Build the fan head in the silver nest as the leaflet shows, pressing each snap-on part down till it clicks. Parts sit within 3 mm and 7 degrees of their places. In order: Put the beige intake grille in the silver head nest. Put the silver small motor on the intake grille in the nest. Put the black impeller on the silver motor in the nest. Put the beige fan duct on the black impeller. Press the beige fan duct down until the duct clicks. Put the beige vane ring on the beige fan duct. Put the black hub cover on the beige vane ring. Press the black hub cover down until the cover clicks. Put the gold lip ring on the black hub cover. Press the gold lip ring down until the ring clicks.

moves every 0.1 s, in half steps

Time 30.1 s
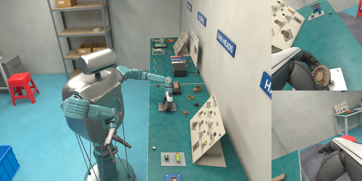C530 R464698441563558449434506425071t515488623i516605624m506544576e423626440 L542753616471596504467487594053t515489624i524421625m506420625e485695663

hold
hold
R502502501503502499500
R505504503504502495500
R510506507506502487500
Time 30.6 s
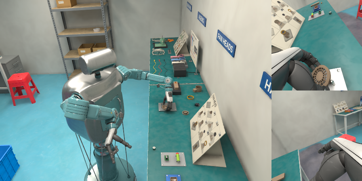C530 R464698441563558449433508426072t515488623i516605624m506543575e423626440 L542753616471596504467487594053t515489624i524421625m506420625e485695663

R514508509508504482500
R517510510510504478500
R520512514513506473500
R525516518517508468500e511516496
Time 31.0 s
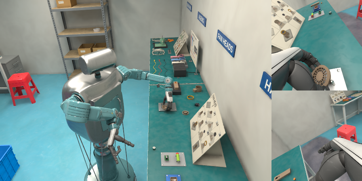C530 R468700443571551450433524429072t515488623i516606624m506543575e424630439 L542753616471596504467487594053t515489624i524421625m506420625e485695663

R528518520520510465500e511516496
R529518522524510463500e509520495
R530522525528512458500e508526493
R532524526532516455500e510528493
